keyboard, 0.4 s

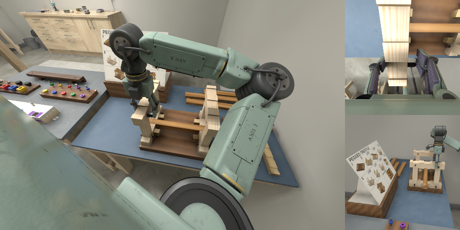R -109 342 326, 0 100 0, 98 -1 -17, 67. Base. Head 31 49. Camera 574, 0 75 66, 100 0 0

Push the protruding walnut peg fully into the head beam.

> a3 r1 x6
